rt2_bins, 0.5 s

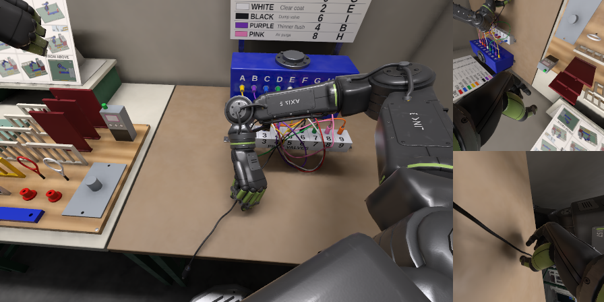R 302 -174 28, -9 46 -88, -98 -18 0, 14, tips 15 26 125, 15 68 125, 6 43 74, -10 40 66, -21 39 59. L 664 137 333, 81 2 -59, 38 75 54, 14, tips 15 -26 124, 15 -68 126, 6 -43 74, -10 -40 66, -21 -39 60. Base. Head -26 49. Camera 93 -35 504, 59 -29 -75, -44 -90 0

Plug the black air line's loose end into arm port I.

0 127 130 117 128 128 128 217 128 128 128 128 128 128 128 128 128 128 128 128 128 128 128 128 128 128 128 128 128 218 128 128 128 128 128 128 128 128 128 128 128 128 128 128 128 128 128 128 128 128
